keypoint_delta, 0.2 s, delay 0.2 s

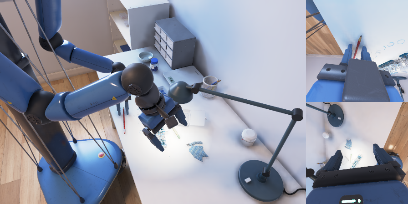R 52 520 379, 40 92 -2, -68 28 -67, 94. L -155 824 737, 5 93 -37, 99 0 14, 30. Camera 1591, 0 71 70, 100 0 0

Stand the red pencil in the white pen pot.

R500500500 L500500500471500496530500504
